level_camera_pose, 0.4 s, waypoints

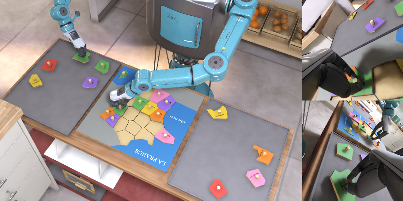R -323 1235 1157, 0 100 0, 62 0 -78, 1, tips 15 35 124, 16 58 126, 7 44 71. L -122 1242 854, 0 100 -2, 100 0 0, 2, tips 16 -34 124, 16 -58 125, 7 -45 63. Base. Camera 1281, 1 81 58, 100 -1 0
R419809539500600500562500422001t500500500i500500500m500500500 L470810464500600498600500500002t500500500i500500500m500500500 B500500500

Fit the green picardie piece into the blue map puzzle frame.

R419803539500600500562500422000t501508498i501492498m500500495 L470810464500600498600500500000t500492498i501507497
